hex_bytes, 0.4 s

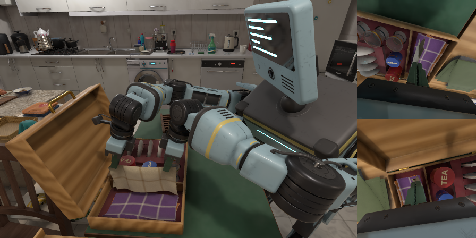R -214 430 512, -31 95 2, 7 0 100, 2. L -43 434 498, -30 95 3, -8 1 -100, 2. Base. Camera 1386, -1 46 89, 100 1 0

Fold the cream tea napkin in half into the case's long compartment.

7E585589C800800800FFF81A7AC899800800800FFF800800800
